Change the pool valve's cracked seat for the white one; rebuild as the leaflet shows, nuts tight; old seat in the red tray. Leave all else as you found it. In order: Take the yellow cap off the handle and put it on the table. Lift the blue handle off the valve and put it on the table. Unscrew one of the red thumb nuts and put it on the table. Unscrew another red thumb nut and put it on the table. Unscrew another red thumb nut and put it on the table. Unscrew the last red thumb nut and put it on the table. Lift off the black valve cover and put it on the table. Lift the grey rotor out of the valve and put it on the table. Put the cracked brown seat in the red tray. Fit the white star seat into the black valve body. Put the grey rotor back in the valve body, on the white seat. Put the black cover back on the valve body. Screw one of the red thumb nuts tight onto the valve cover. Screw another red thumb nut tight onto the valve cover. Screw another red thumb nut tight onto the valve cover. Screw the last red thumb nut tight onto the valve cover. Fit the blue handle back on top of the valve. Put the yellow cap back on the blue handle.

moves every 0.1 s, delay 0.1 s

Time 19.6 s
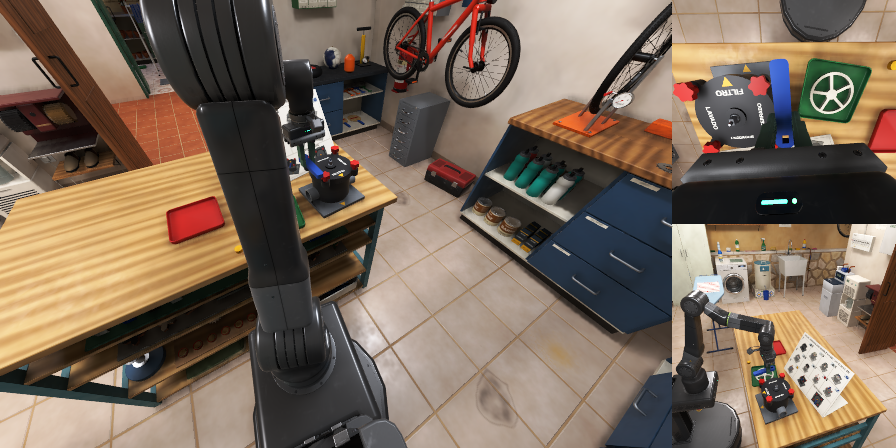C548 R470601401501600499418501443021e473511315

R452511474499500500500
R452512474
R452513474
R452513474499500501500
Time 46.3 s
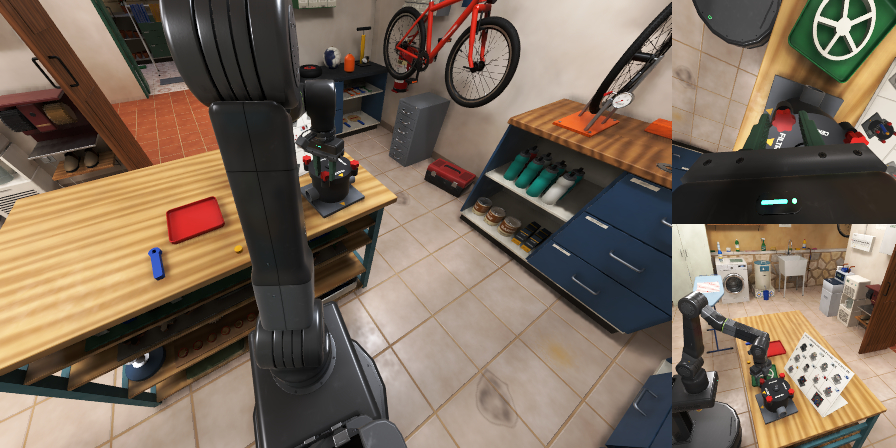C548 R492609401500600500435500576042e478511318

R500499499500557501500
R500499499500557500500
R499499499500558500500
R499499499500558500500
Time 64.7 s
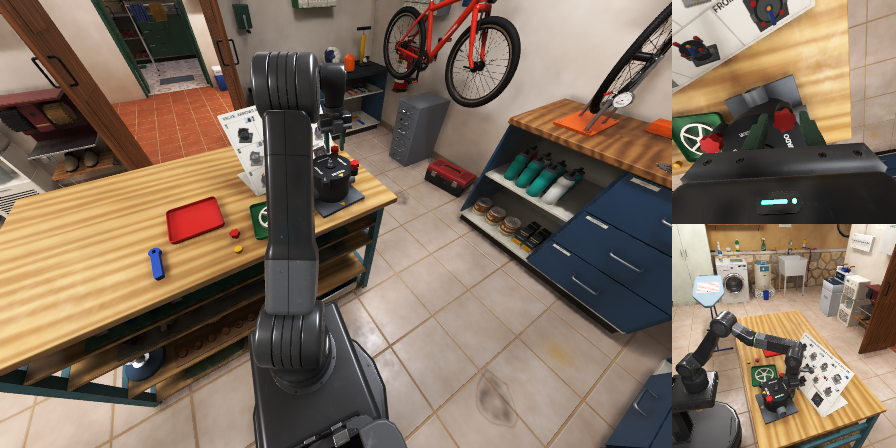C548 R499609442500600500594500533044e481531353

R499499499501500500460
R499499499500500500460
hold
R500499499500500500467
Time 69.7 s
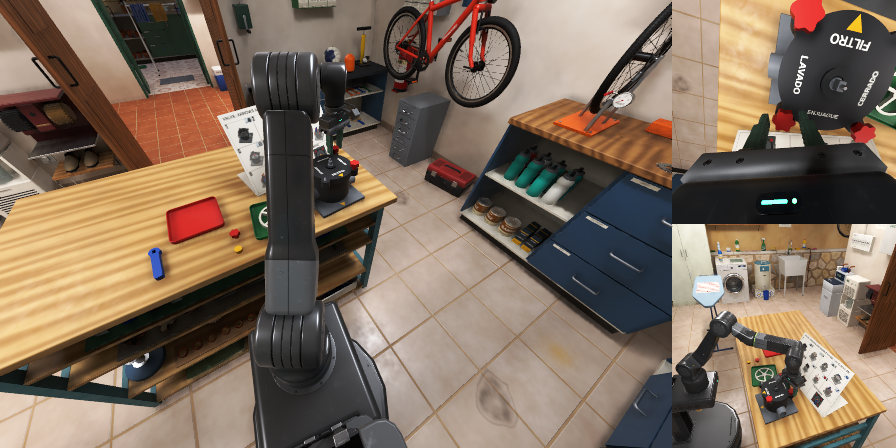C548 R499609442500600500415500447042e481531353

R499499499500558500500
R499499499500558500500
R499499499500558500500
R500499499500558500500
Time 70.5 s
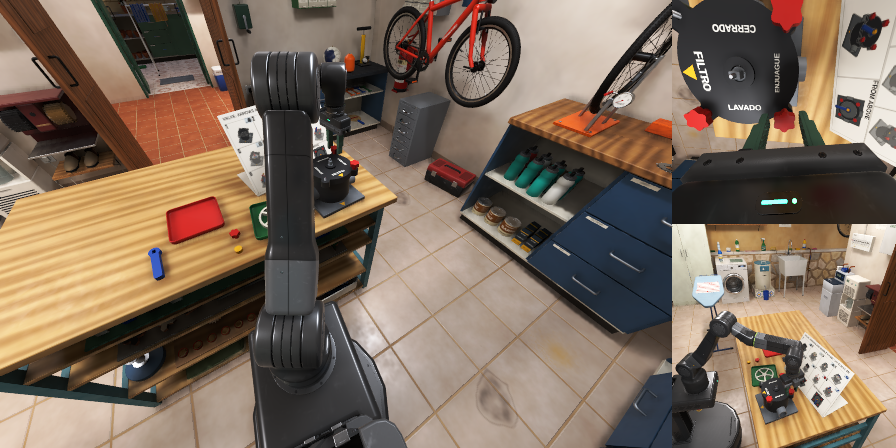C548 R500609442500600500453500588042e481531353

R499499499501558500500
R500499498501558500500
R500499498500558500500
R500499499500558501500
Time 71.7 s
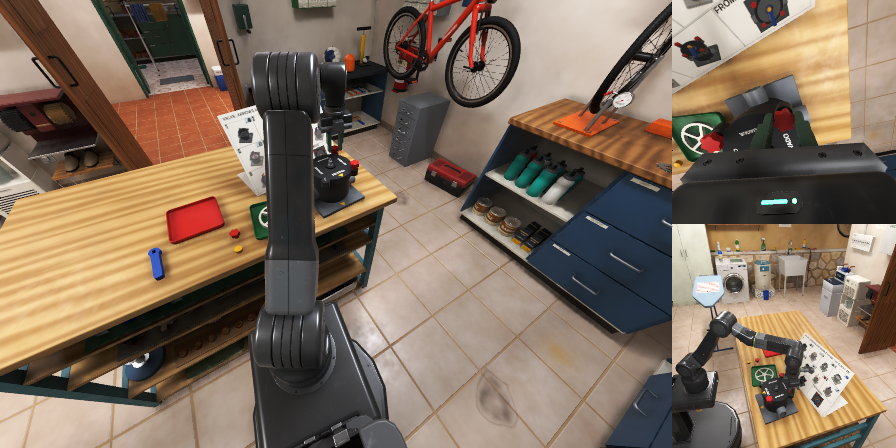C548 R500609442499600500594500533030e481531353

R500499498500500500490
hold
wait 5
R500499499500476500500
R500499499500451500500
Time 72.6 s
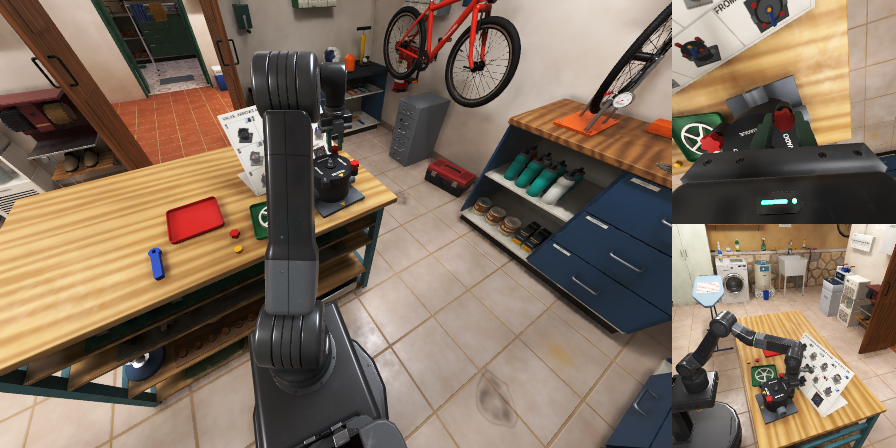C548 R500609442499600500593500537030e481531353

R500499498500443499500
R500499498501443499500
R500499498501442500500
R500499498501442500500
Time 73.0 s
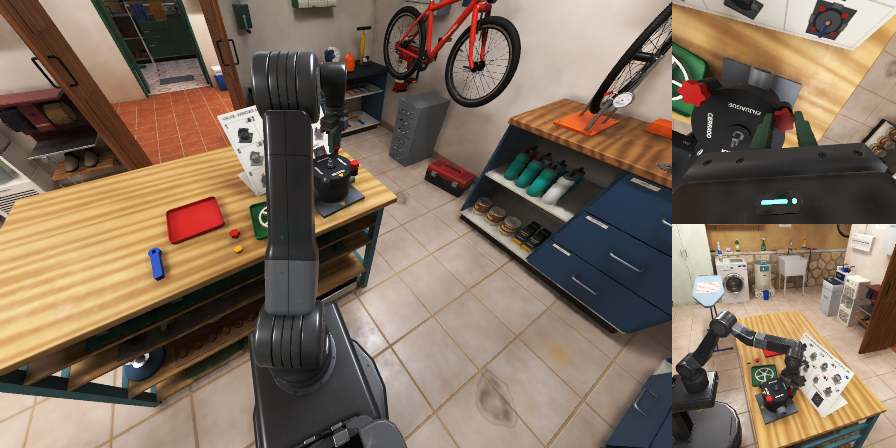C548 R500609442499600500533500594030e481531353

R500499498501442500500
R500499498501442500500
R500499498501442500500
R499499498501442500500
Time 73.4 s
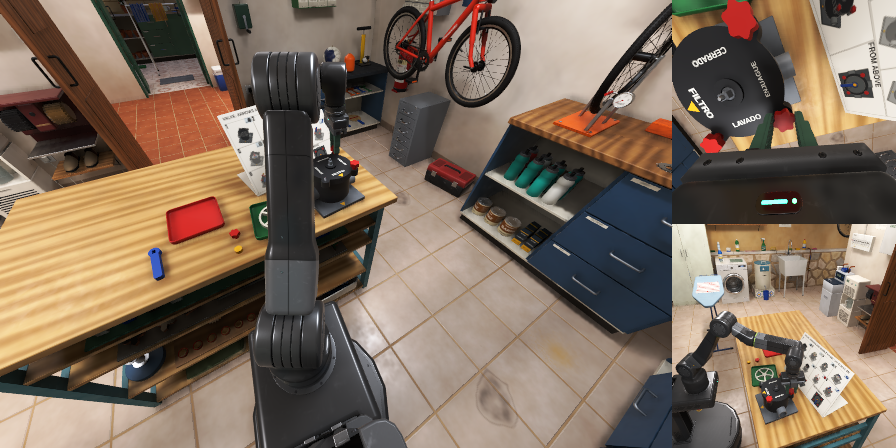C548 R500609442500600500448500586030e481531353

R499499498501442500500
R500499498501442500500
R500499498501442500500
R500499498501443500500
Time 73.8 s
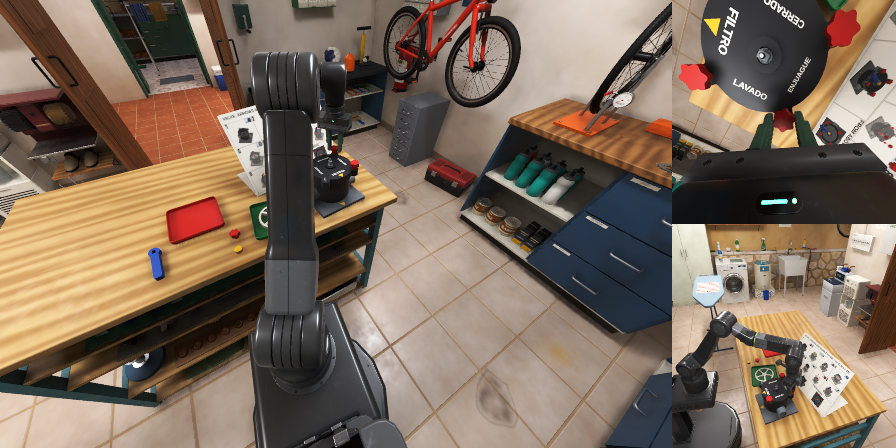C548 R500609442500600500401500515030e481531353

R500499498501443500500
R500499498500442500500
R500499498500442500500
R500499498500442500500
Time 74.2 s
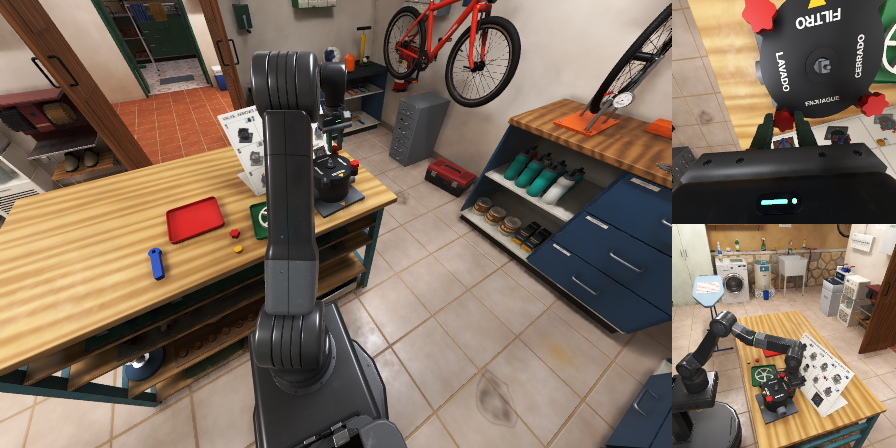C548 R500609442500600500432500427030e481531353

R500499498500442500500
R500499498500442500500
R500499498500442500500
R500499498500442500500
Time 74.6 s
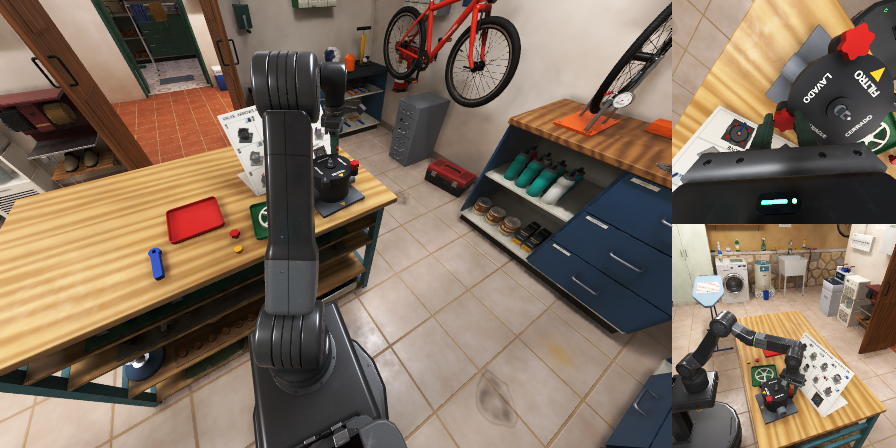C548 R500609442500600500502500400030e481531353

R500499498500443500500
R500499498500447500512
R500499498500466500500
hold
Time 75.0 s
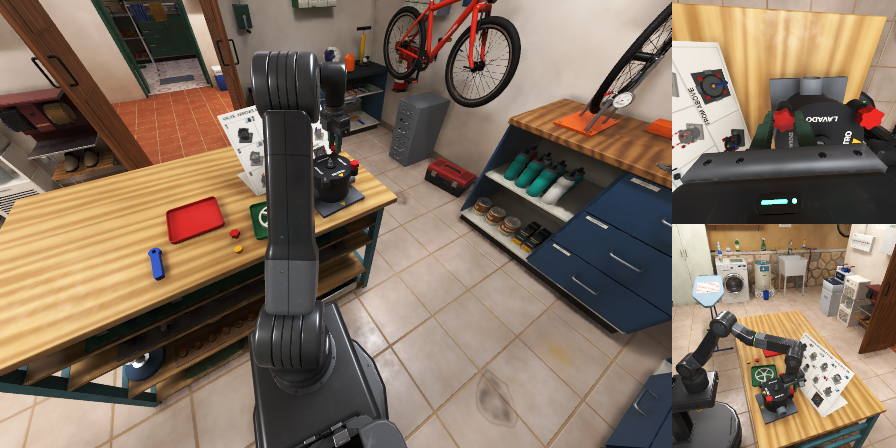C548 R500609442500600500573500432030e481531353

R500499498500498500500
R499499499
hold
hold
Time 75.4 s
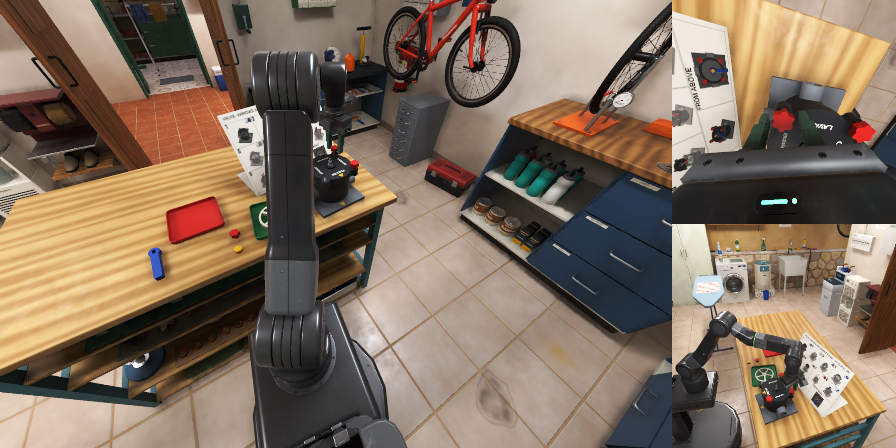C548 R500609442500600500576500435042e481531353

hold
R499499499501525500500
R499499499500549500500
R500498499500557500500
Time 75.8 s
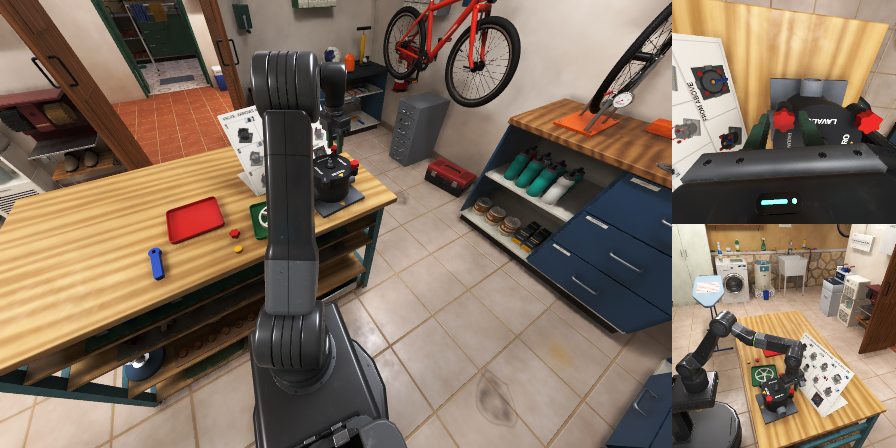C548 R499609442500600500539500408042e481531353

R500499499500557500500
R500499498500558500500
R499499499500558500500
R499499499500558500500
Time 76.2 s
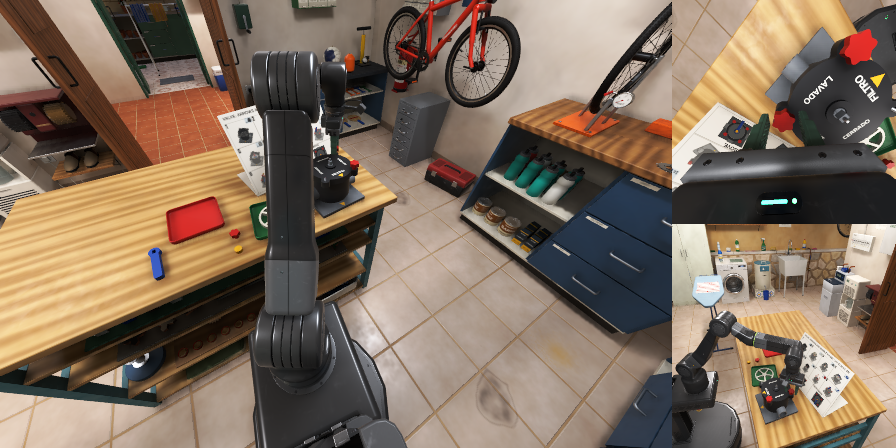C548 R500609442500600500464500407042e481531353

R499499499500557500500
R500499498500557500500
R500499498500558500500
R500499499500558500500
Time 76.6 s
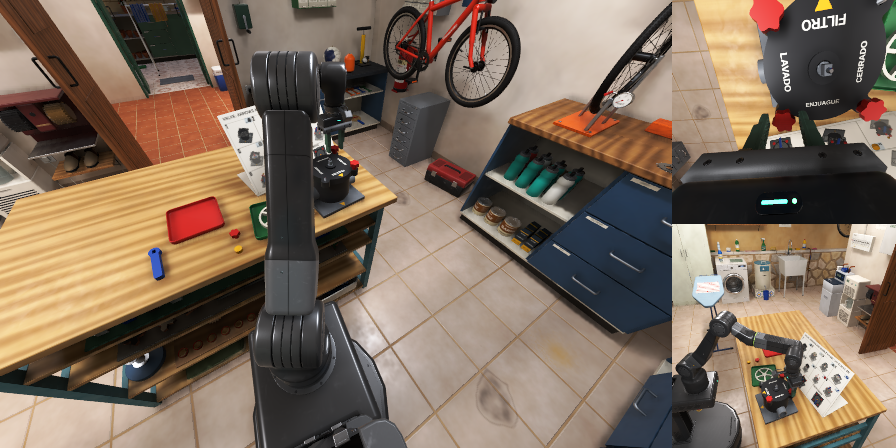C548 R500609442500600500406500467042e481531353

R499499499500558501500
R499499499500558501500
R500499499500558500500
R500499499500557500500
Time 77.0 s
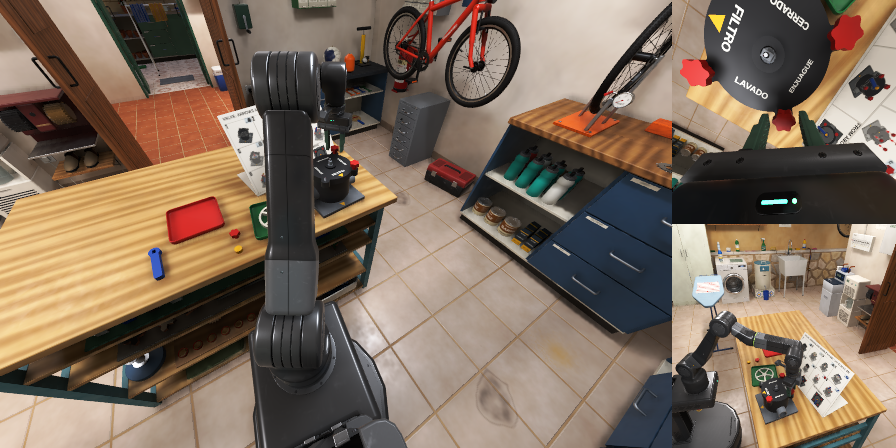C548 R500609442500600500414500552042e481531353

R499499499500557500500
R499499498500558500500
R499499498500558500500
R500499499500558500500
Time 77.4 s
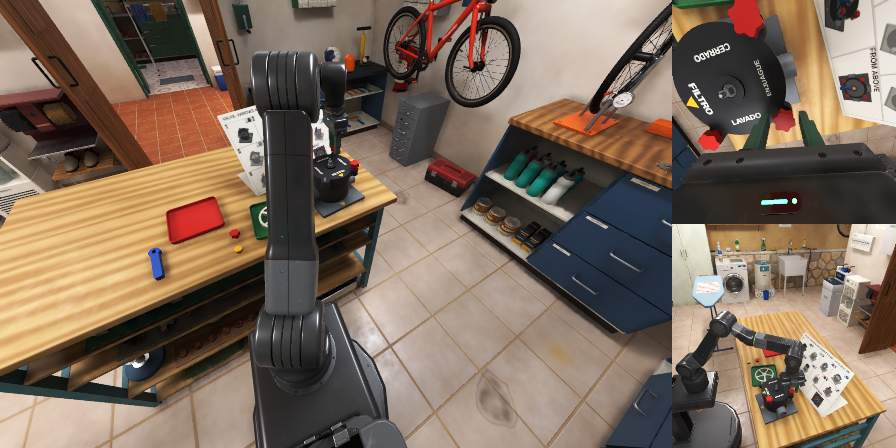C548 R499609442500600500484500599042e481531353

R500499499500558500500
R499499499500558500500
R499499498500557500500
R499499499500557500500
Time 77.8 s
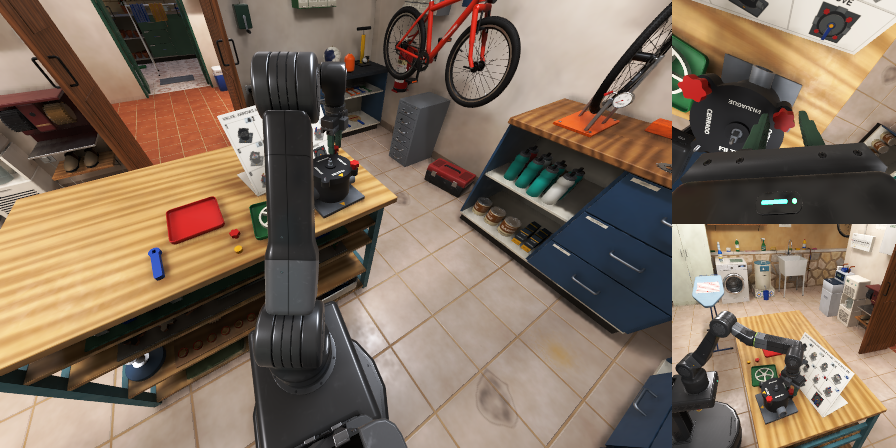C548 R499609442500600500565500576042e481531353

R500499499501554500460
R500499499501534500460
R500499498500512500460
R499499499500502500469
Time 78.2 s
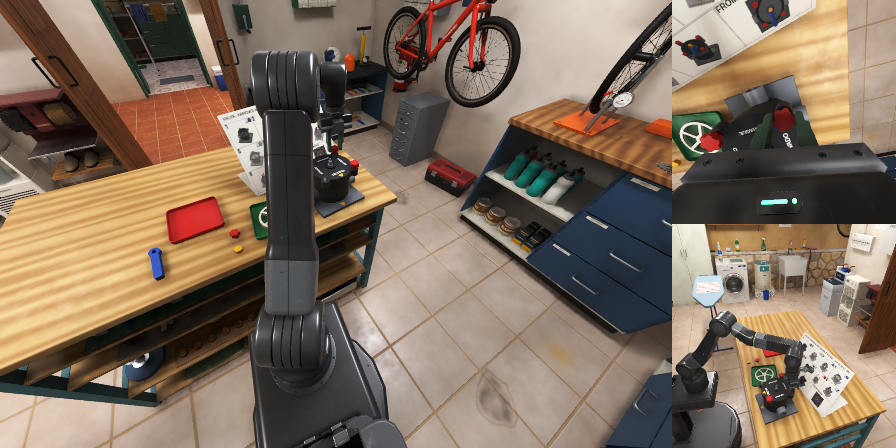C548 R500609442500600500594500533030e481531353

hold
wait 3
R499499499500475500500
R499499499500451500500
R499499499500443500500
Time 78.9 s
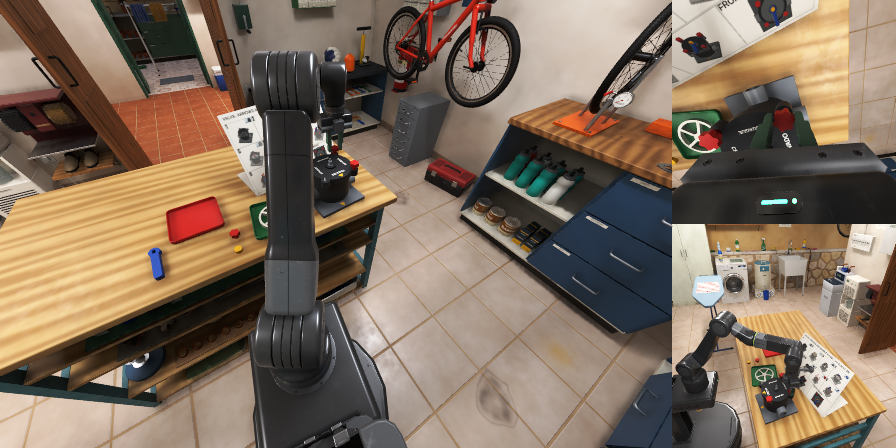C548 R499609442500600500583500556030e481531353

R499499499500443500500
R499499499500442500500
R499499499500442500500
R499499499500442500500
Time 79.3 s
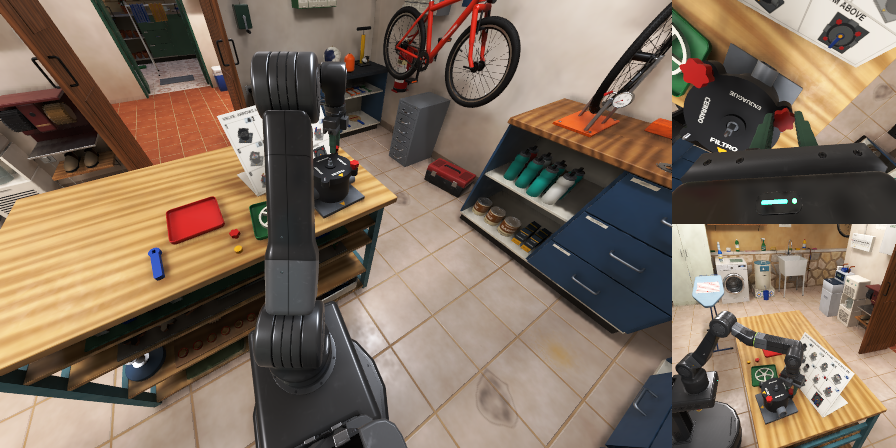C548 R499609442500600500501500600030e481531353

R499499498501442500500
R499499498501442500500
R499499498500442500500
R499499498501442500500
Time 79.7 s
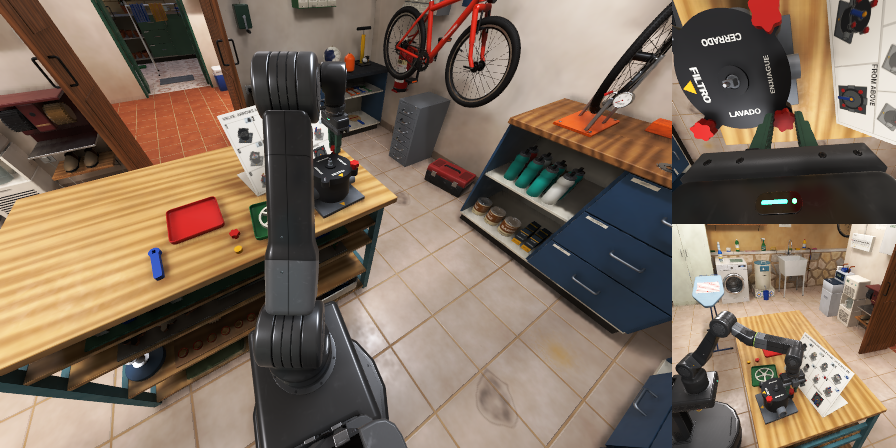C548 R499609442500600500431500572030e481531353

R499499498501442500500
R499499498500443500500
R499499498500443500500
R499499498500442500500
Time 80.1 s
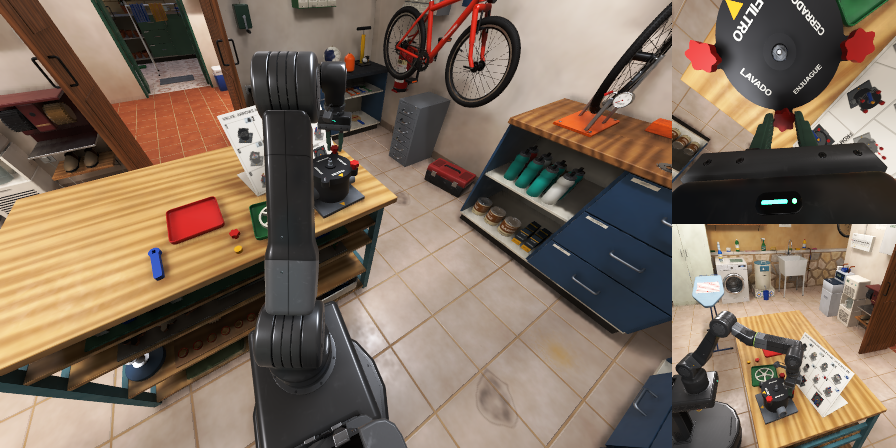C548 R499609442500600500401500483030e481531353

R500499498500442500500
R500499498501442500500
R500499498501442500500
R500499498500442500500
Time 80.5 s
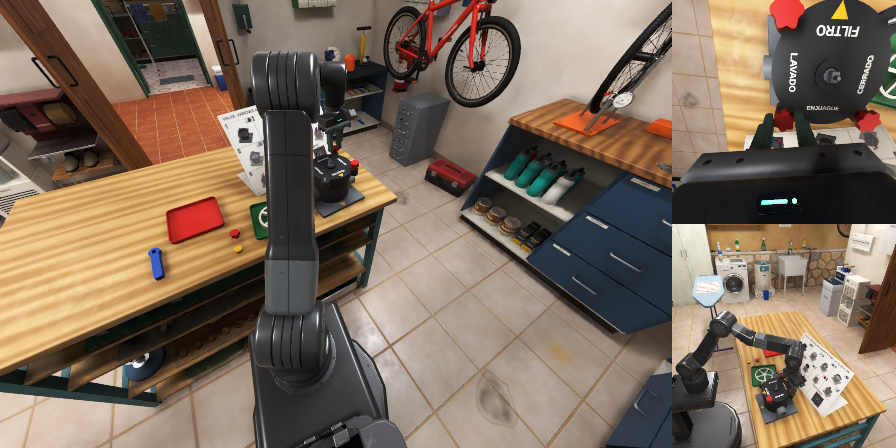C548 R499609442499600500441500420030e481531353

R500499498501442499500
R500499498501442500500
R500499499501442500500
R500499499501443500500
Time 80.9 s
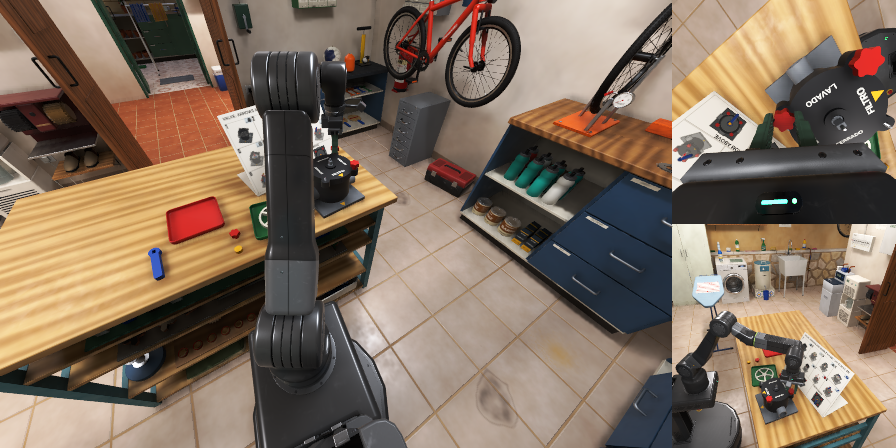C548 R499609442500600500524500403030e481531353

R500499499501447500512
R500499499501466500500
hold
hold
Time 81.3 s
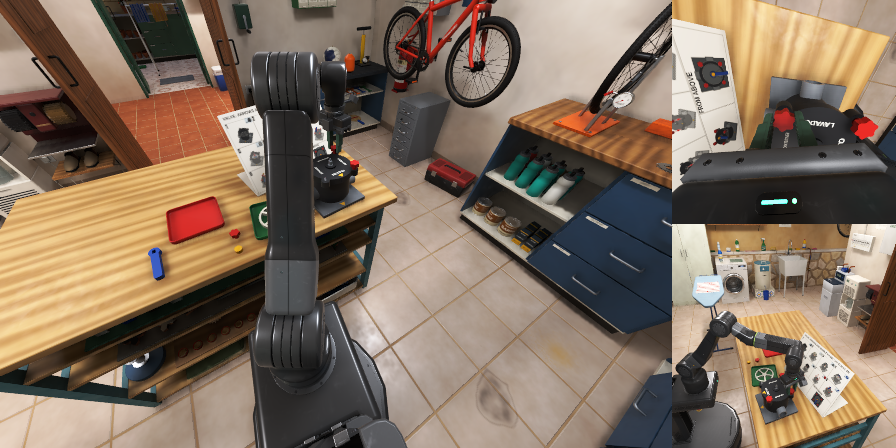C548 R499609442500600500576500435030e481531353

hold
hold
hold
hold
R499499499500524500500
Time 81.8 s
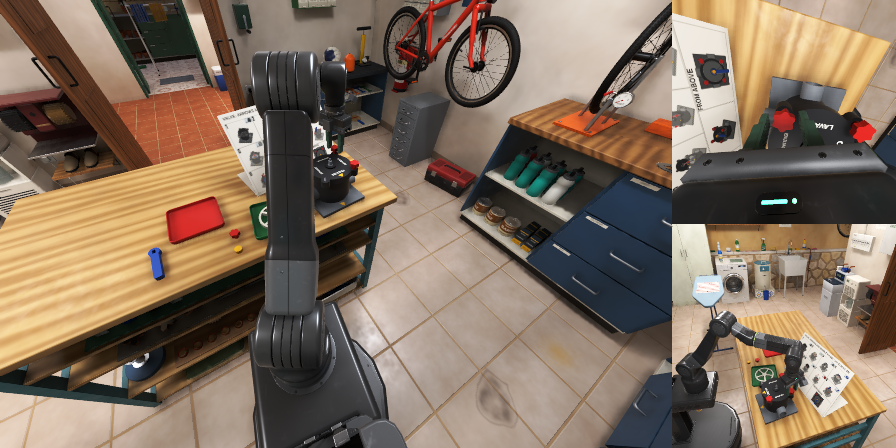C548 R500609442500600500576500435042e481531353

R499499499500548500500
R499499498500557500500
R500499498500557500500
R500498499500558500500
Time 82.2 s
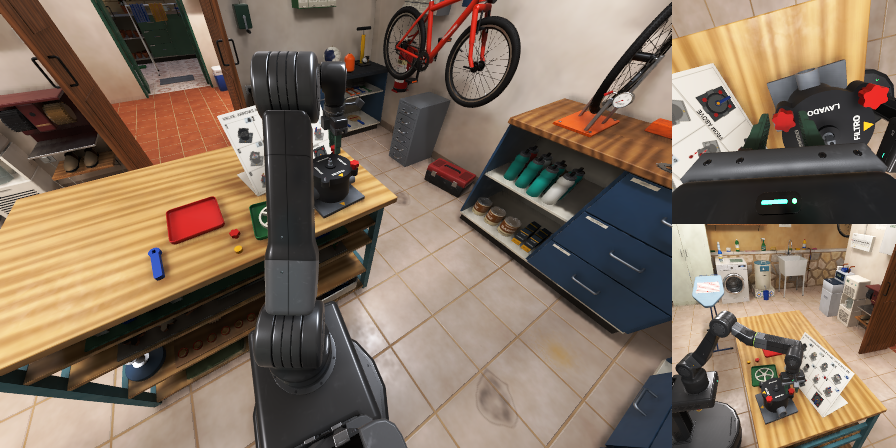C548 R499609442500600500518500402042e481531353

R499499499500558500500
R499499499500558500500
R499499499500558500500
R500499499500557500500
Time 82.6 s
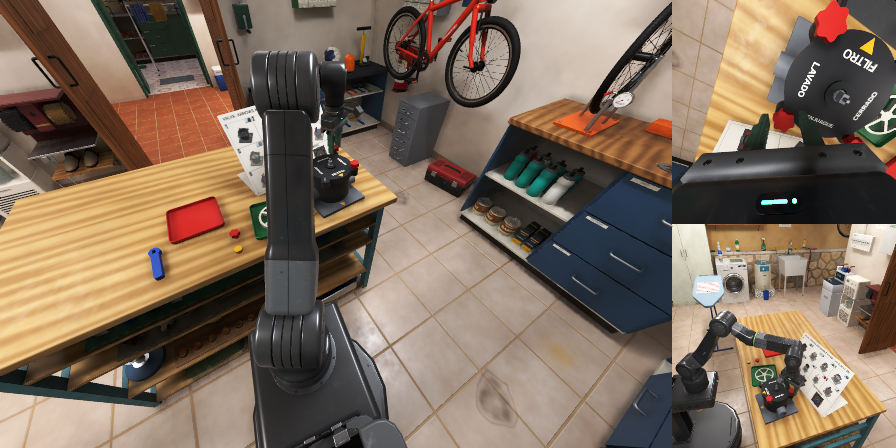C548 R499608442500600500428500431042e481531353

R500499498500557501500
R500499498500558501500
R499499499500558500500
R499499499500558500500
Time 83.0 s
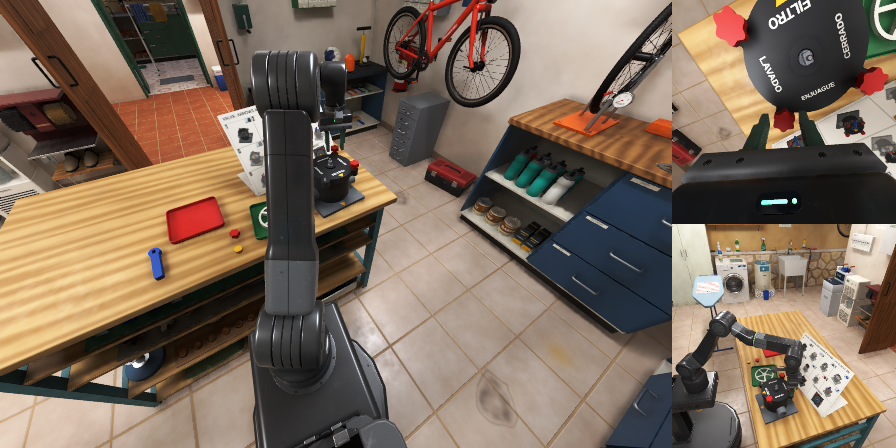C548 R500608442500600500400500499042e481531353

R499499499500558500500
R500499499500558500500
R500499499500557500500
R500499498500557501500
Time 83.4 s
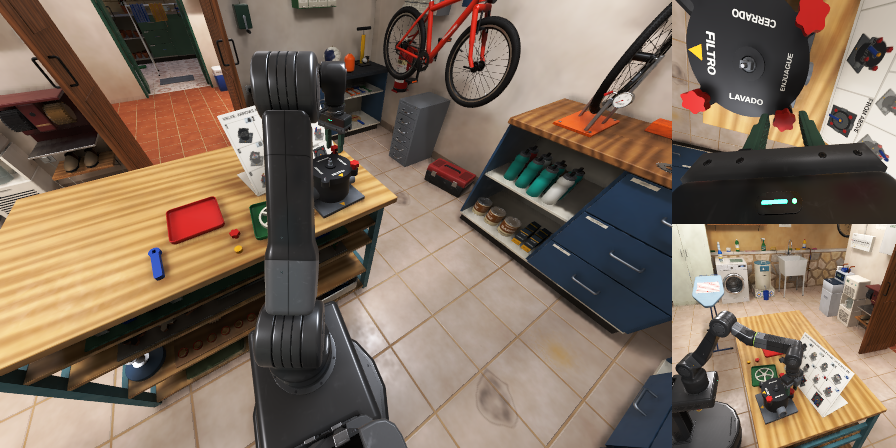C548 R500608442500600500444500583042e481531353

R499499498500558501500
R499499499500558500500
R499499499500558500500
R500499499500558500500
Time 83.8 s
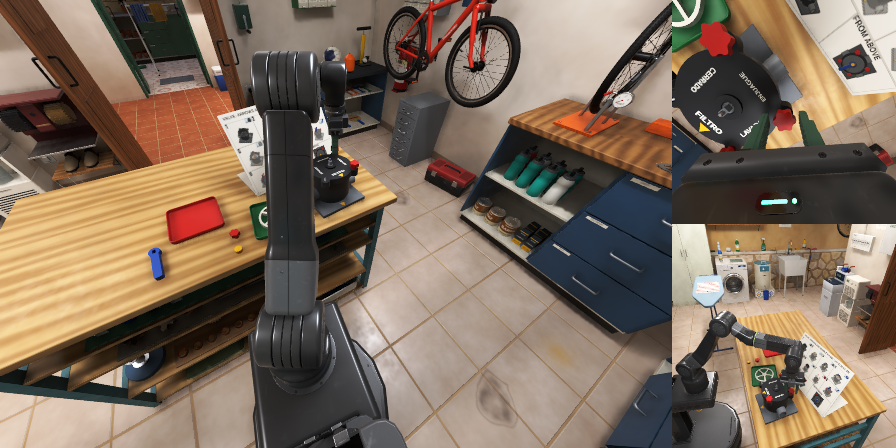C548 R499608442500600500517500599042e481531353

R500499499500557500500
R499499499500557500500
R499499498500554500460
R500499498500534500460
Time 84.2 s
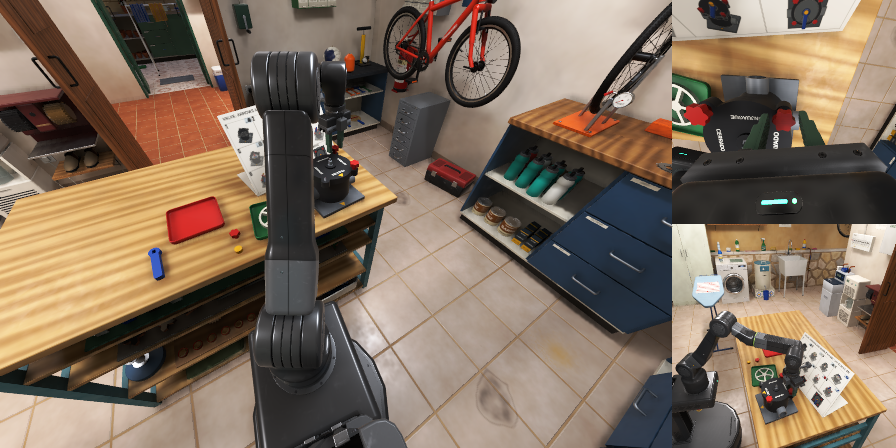C548 R499608442500600500590500543042e481531353

R500499499500512500460
hold
R499499499500500500470
hold
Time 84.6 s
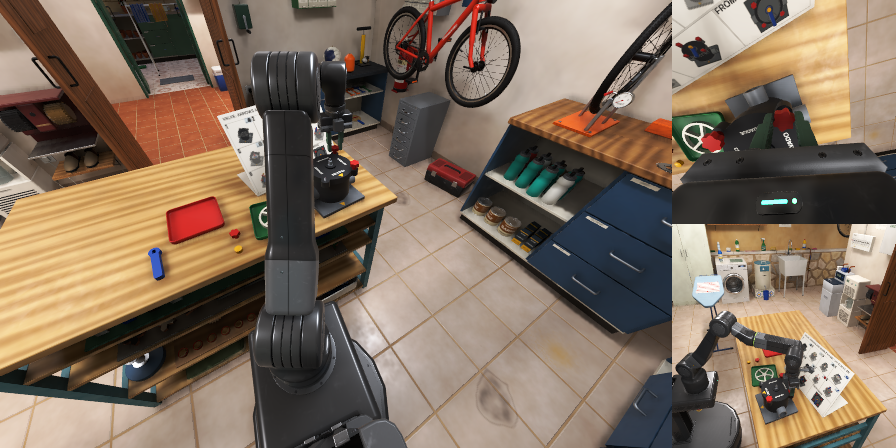C548 R499608442500600500594500533030e481531353

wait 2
R499499499501475500500
R499499499501451500500
R499499499500443500500
R499499499500443500500
